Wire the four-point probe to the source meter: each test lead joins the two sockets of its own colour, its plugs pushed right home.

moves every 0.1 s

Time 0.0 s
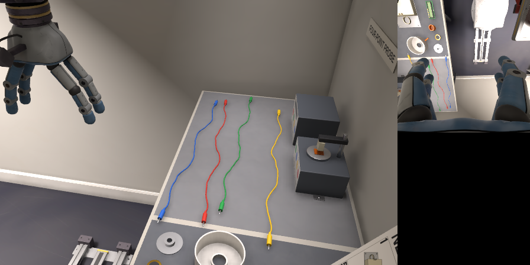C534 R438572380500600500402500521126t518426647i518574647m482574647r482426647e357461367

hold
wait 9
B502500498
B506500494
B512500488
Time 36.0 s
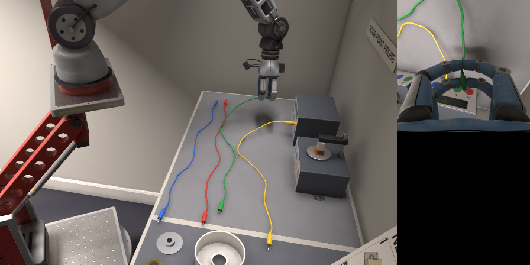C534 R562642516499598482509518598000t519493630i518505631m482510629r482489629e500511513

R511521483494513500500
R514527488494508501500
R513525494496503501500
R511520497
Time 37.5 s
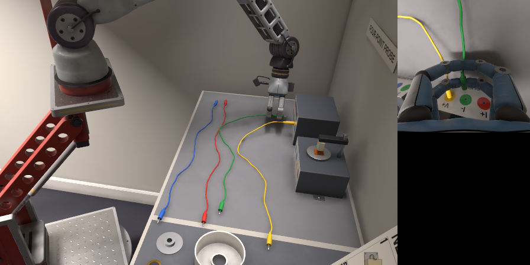C534 R571656508495596474526527593000t519493630i518505631m482510629r482489629e509529512

R511501498
R510500498500501500500
R509499498
R508500498
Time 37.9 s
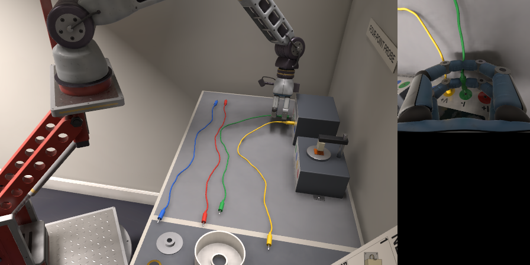C534 R575657508494596474528527592000t519493630i518505631m482510629r482489629e510532511

R508500499
R508500498
R509499498
R509499498
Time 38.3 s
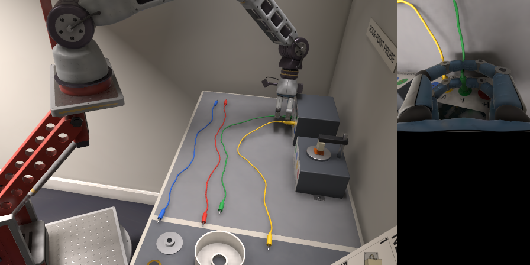C534 R578657507494596474528527592000t519493630i518505631m482510629r482489629e511535511

R509499498
R508500498
R507499499
hold
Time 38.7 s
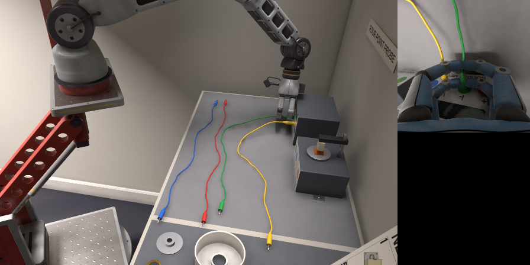C534 R579657507494596474528527592000t519493630i518505631m482510629r482489629e511536511

hold
R502499499
R499499500
R499500500
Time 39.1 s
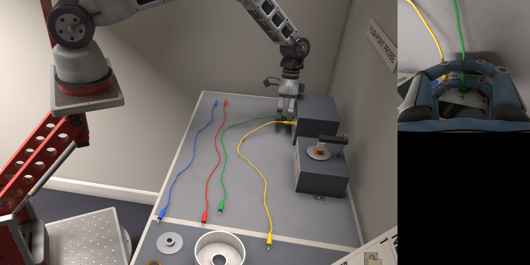C534 R579657507495596474528527592000t519493630i518505631m482510629r482489629e511535511

Ri500471475m500473480r500527480
hold
hold
R502500499
R504500498
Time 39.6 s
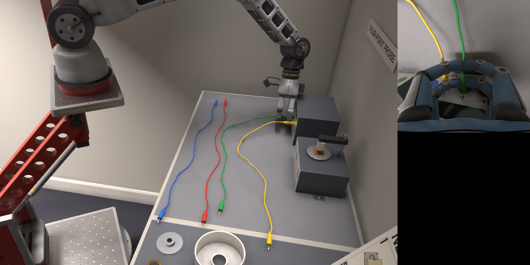C534 R579657507494596474528527592000t519493630i518505631m482510629r482489629e511535511

R505500499
hold
hold
R503500499t500518485i500472475
R501500499t500512490i500480483m500481487r500520487
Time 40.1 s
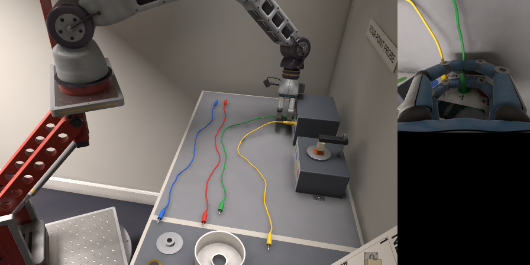C534 R579657507494596474528527592000t519493630i518505631m482510629r482489629e511535511

Rt500498497i500499495m500497497r500504497
Rt500488500i500514499m500509501r500492501
R501500499t499486501i500517501m500511502r500490502
Rt499487502i500516502m500511502r500489502
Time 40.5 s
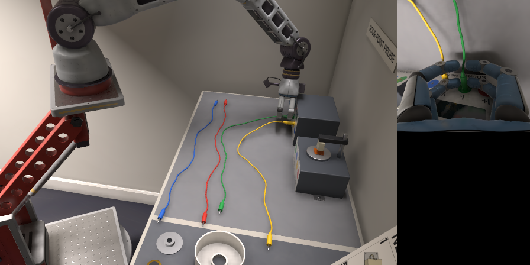C534 R579657507495596474528527592015t519483630i518515629m482516629r482484630e511535511

Rt500495501i500507501m500509502r500494501
R500498501t501500500i500501500m500506501r500499500
R499488504t500502500
R496477508501499500500
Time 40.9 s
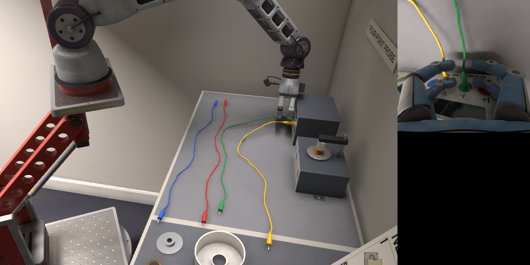C534 R579655507495596474528527592026t519479631i518521631m482524631r482479631e511534511

R489472511503494500500m500498500
R483474512505489500500m500496499
R479480512506485500500
R479487511506483500500
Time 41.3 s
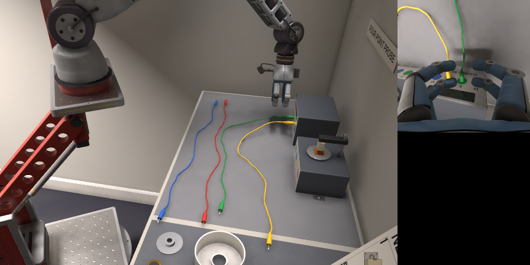C534 R574645512498598478517522596025t518480631i518521630m482522631r482479631e505520512

R479492510506482501500m500499500
R479494510505482501500
R480495512504482501500
R480497513503482501500
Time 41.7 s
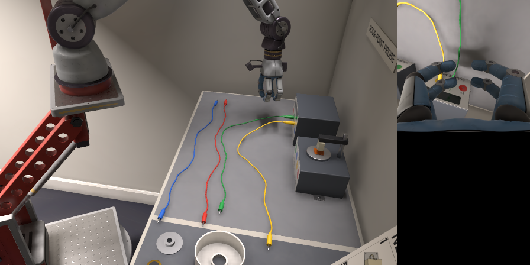C534 R565641516502599486491514599025t518480631i518521630m482521630r482479631e499510512

R480499512502482501500
R480499512502482501500
R480500512502481501500
R480500513502481501500
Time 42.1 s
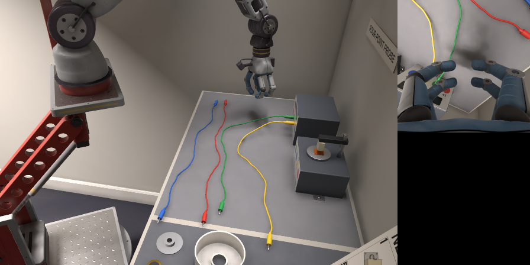C534 R555641522505599490461511592025t518480631i518521630m482521630r482479631e495505514

R480500513501482501500
R480500512501482501500
R480501512501481501500
R480500513502481501500
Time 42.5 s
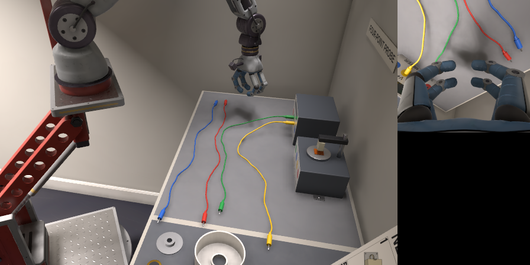C534 R547641527506600493438509578025t518480631i518521630m482521630r482479631e491501517

R479500513502482502500
R477502514501482502500
R475504516501482501500
R472504518501481501500
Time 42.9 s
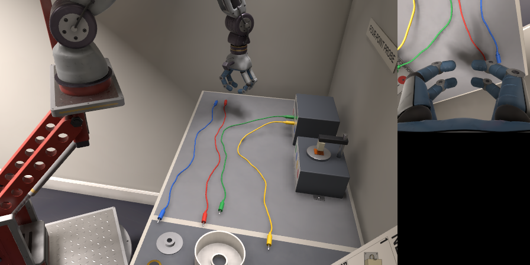C534 R538641533505600496421507561025t518480631i518521630m482521630r482479631e488498520

R469507520501481502500
R467511521501482502500
R469517519501484502500
R473522517500487501500
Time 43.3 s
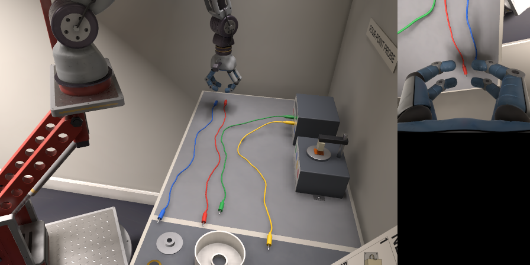C534 R524646542504600499406504535025t518480631i518521630m482521630r482479631e485498526

R483525511500492501500
R492523506500496500500
R498517502
R499510501
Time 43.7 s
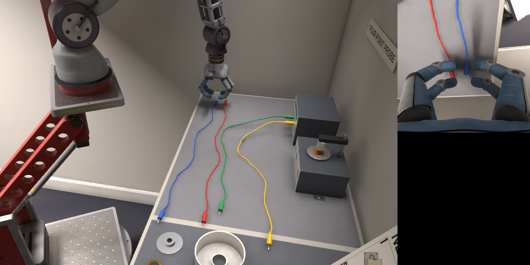C534 R519655545504600499404504527025t518480631i518521630m482521630r482479631e488504532

R500506499
R500504499
hold
hold
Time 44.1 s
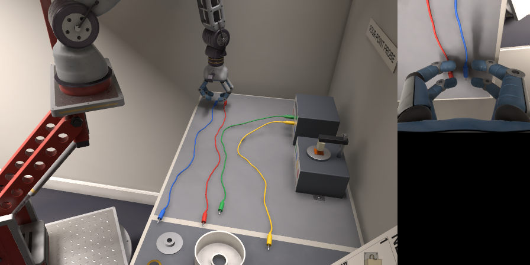C534 R519657545504600499404504527025t518480631i518521630m482521630r482479631e489505532

hold
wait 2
R499509500501500502500
R498518501501500503500
R498521501501500503500
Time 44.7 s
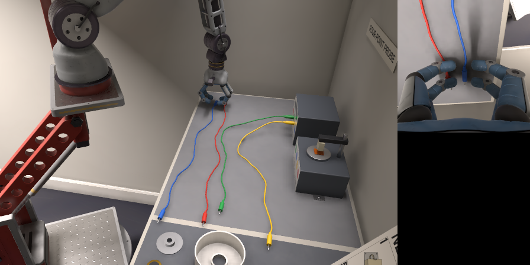C534 R518662545501600500404501527025t518480631i518521630m482521630r482479631e491508532

R498517501
R500513499
R500509500
R500505500
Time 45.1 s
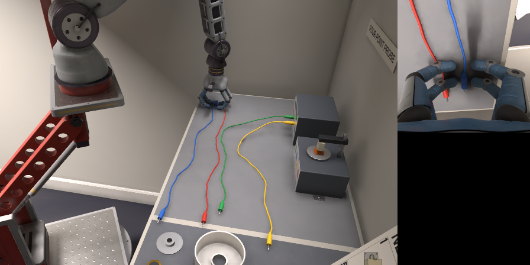C534 R518667545500600500404500528025t518480631i518521630m482521630r482480630e494513533

hold
hold
Rt500503500i500497500m500497500r500503500
Rt500504500i500495500m500495500r500504500
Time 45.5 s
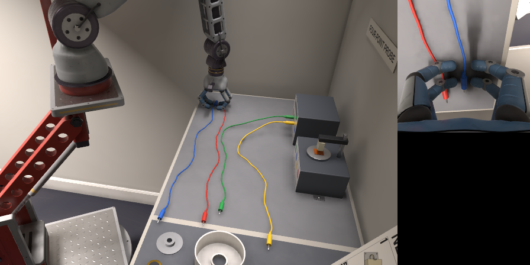C534 R518667545501600500404501528022t518481630i518519630m482519630r482480630e494513533

Rr500504500
Rt500503500i500495500m500495500r500504500
Rt500503500i500495500m500495500r500504500
Rm500495500r500504501
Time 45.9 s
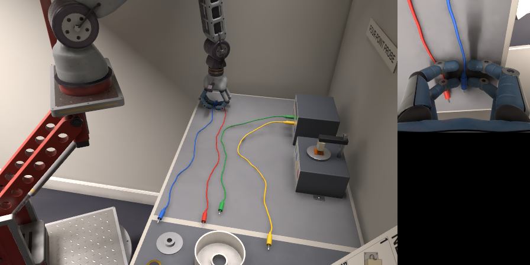C534 R518667545501600500404501528012t518485630i518513630m482513630r482485630e494513533

Rt500503500i500495500m500495500r500504501
Rt500503501i500496501m500495501r500504501
Rt500503500i500496500m500501500r500499500
Rt500504500i500495500
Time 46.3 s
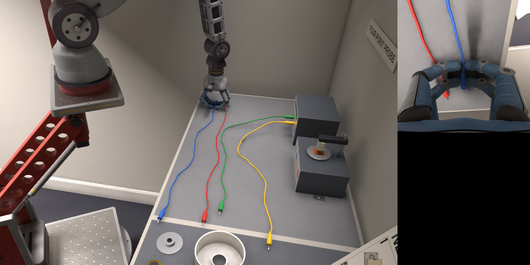C534 R518667545500600500404500527005t518489631i518509631m482511631r482487631e494513533

Rt500504500i500495500
Rt500504500i500495500
Rt500504500i500495500
Rt500504500i500499500
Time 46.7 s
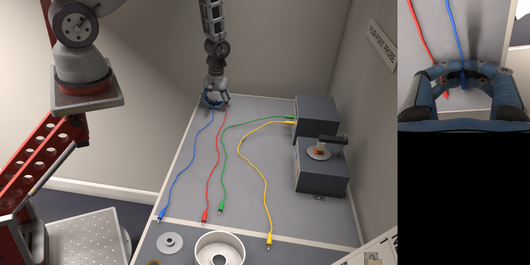C534 R518667545500600500404500528000t518491631i518507631m482513630r482486630e494513533

Rt500506496i500489493m500489495r500511495
Rt500513490i500478484m500479487r500521487
Rt500519484i500471475m500473479r500528479
hold
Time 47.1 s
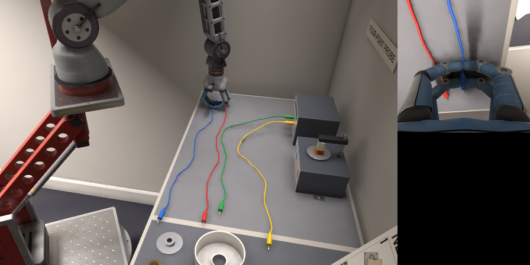C534 R518667545500600500404500527000t518493630i518506630m482509629r482488629e494513534

hold
Rt501518486i500472477r500526481
hold
hold
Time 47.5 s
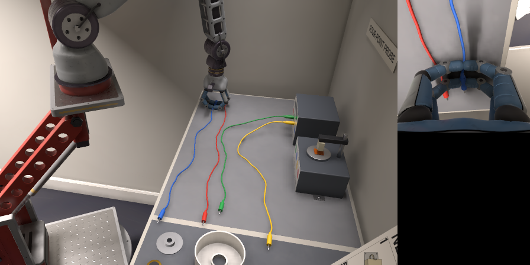C534 R518667545500600500404500527000t519493630i518506630m482509629r482488629e494513534

R500490500500501500500
R501479499500502500500
R504469496500506500500m500474481
R507467492500511500500
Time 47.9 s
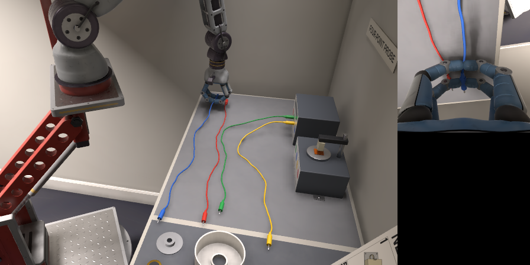C534 R518659544500600500405500531000t519493630i518506630m482509629r482488629e491507531

R510468489500515500500
R511472487500518500500m500474480
R512474486500519500500
R512475485500519501500
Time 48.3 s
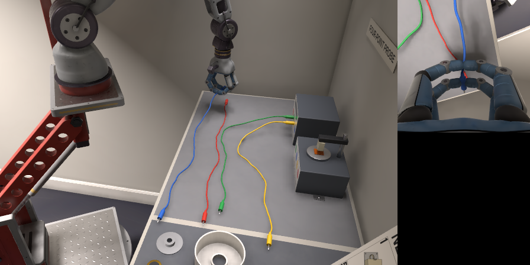C534 R524646538500600500418500557000t519493630i518506630m482509629r482488629e486498524

R514479484500519501500
R515483482501519501500
R516487480501519501500
R516491477501519502500
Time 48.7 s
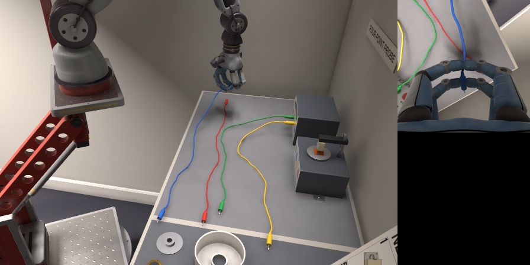C534 R530639531499600502437498578000t519493630i518506630m482509629r482488629e485494517

R518496476502518502500
R519500474503518502500
R520502473503518502500
R519504472503518502500
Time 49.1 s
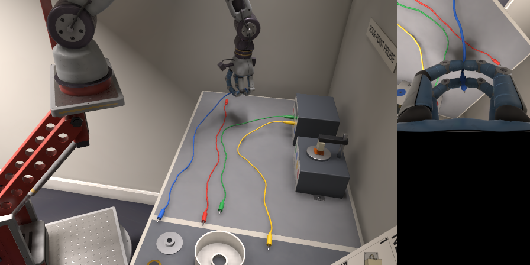C534 R537639521497600506457493590000t519493630i518506630m482509629r482488629e489496508

R519504472503519501500
R520504472504519501500
R520504472504518501500
R520504472504518501500
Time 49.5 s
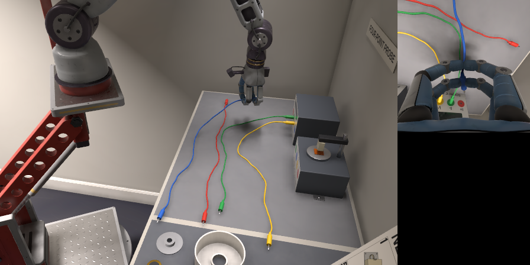C534 R547640508497599513486487598000t519493630i518506630m482509629r482488629e494500498

R520503472504519500500
R520504472504519500500
R520506472504518500500
R521510473504517499500
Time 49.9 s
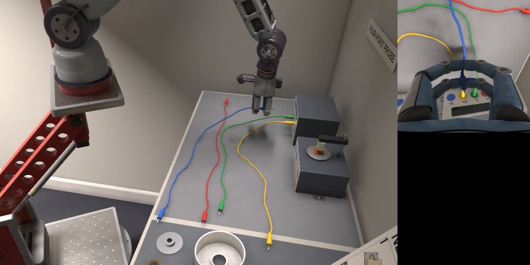C534 R555643496501598519514481597000t519493630i518506630m482509629r482488629e497505489

R522517477505514499500
R521525483505509499500
R518527490504504499500
R513522496503502499500
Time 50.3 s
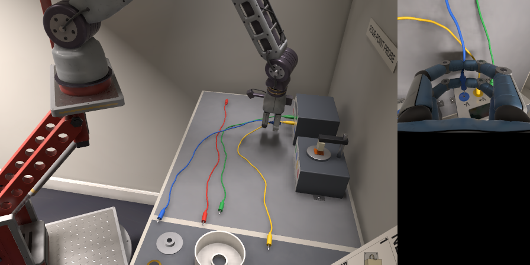C534 R564652490505597525524474594000t519493630i518506630m482509629r482488629e503515482

R508515499
R505509499500500499500
R504505499
hold
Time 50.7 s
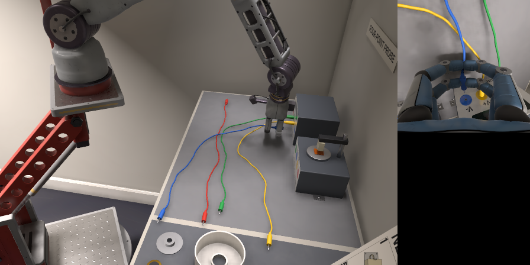C534 R566656490505596526525474593000t519493630i518506630m482509629r482488629e506520481

R500502500
hold
hold
Ri500471476
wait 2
